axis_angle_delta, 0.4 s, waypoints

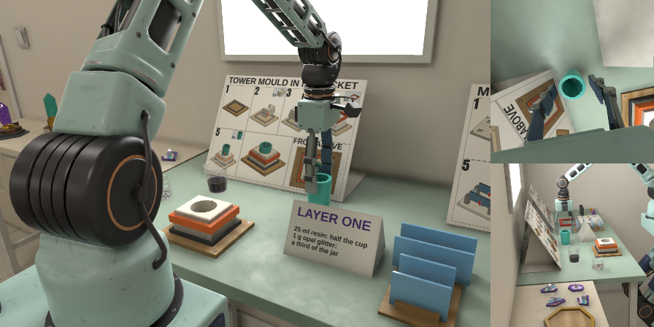R 574 -23 879, 1 0 -100, -100 0 -1, 76. Base. Camera -181 -325 1230, 78 51 -36, 53 -85 -6

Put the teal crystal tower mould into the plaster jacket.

position: 0.0 0.0 0.0; rotation: 0.21 -0.93 -0.31 0.1; gripper: 4.5
